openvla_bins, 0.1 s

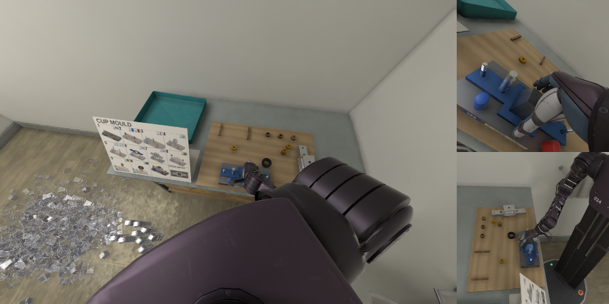R 81 104 734, -8 45 89, 15 -88 46, 81, tips 12 -11 103, 17 89 104, 3 90 105, -10 90 102, -24 88 86. Base. Head -28 62. Camera 769, 0 -47 -88

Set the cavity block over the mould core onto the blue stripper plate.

128 125 124 132 129 130 255 128 132 129 128 124 129 128 124 128 128 124 128 128 126 129 128 128 128 128 128
